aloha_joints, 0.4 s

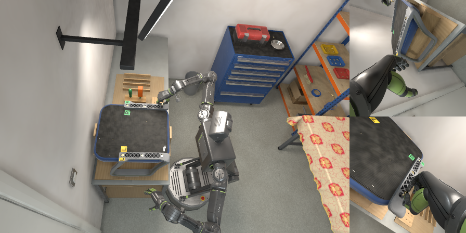R joints 54 114 -33 131 99 -64 28, 328 -391 1086, 1 -1 -100, 100 1 1, 0, tips 18 34 106, 19 55 109, 7 44 66, -10 41 59, -22 41 53. L joints 67 69 -36 102 106 -77 -71, 487 304 1105, 58 0 -81, 2 100 1, 73, tips 15 -3 125, 21 -91 126, 4 -91 125, -13 -91 122, -27 -92 108. Torso joints 391. Base. Camera 567 560 2486, -19 -50 -84, -98 15 13
[1.171, 1.196, -0.633, 1.783, 1.854, -1.351, -1.238, 0.76, 0.015, -0.003, 0.125, 0.021, -0.091, 0.126, 0.004, -0.091, 0.125, -0.013, -0.091, 0.122, -0.027, -0.092, 0.108, 0.935, 1.990, -0.573, 2.279, 1.727, -1.119, 0.484, 0.00, 0.018, 0.034, 0.106, 0.019, 0.055, 0.109, 0.007, 0.044, 0.066, -0.010, 0.041, 0.059, -0.022, 0.041, 0.053, 0.391, 0.000, 0.000, 0.000]

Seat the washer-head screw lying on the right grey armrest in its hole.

[1.171, 1.196, -0.633, 1.783, 1.854, -1.351, -1.238, 0.76, 0.015, -0.002, 0.125, 0.021, -0.091, 0.126, 0.004, -0.091, 0.125, -0.013, -0.091, 0.121, -0.027, -0.092, 0.108, 0.970, 2.008, -0.634, 2.267, 1.769, -1.075, 0.455, 0.00, 0.018, 0.038, 0.105, 0.020, 0.051, 0.106, 0.007, 0.044, 0.067, -0.010, 0.042, 0.058, -0.021, 0.041, 0.053, 0.391, 0.000, 0.000, 0.000]
